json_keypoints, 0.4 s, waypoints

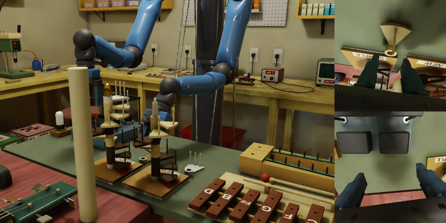R 609 -188 185, 0 0 -100, 0 100 0, 94. L 612 73 61, 59 -6 -81, 11 99 0, 42. Camera 1472 629 461, -84 -47 -26, -49 87 0
{"right": {"points": [609.1, -187.7, 305.4, 609.2, -244.7, 185.4, 609.2, -130.7, 185.3]}, "left": {"points": [540.9, 81.0, 157.6, 614.8, 104.0, 60.8, 608.2, 42.5, 60.9]}}

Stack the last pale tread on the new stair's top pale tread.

{"right": {"points": [609.8, -187.7, 304.9, 609.9, -244.7, 184.9, 609.8, -130.7, 184.9]}, "left": {"points": [563.5, 79.0, 118.7, 637.5, 102.0, 22.0, 630.9, 40.4, 22.1]}}
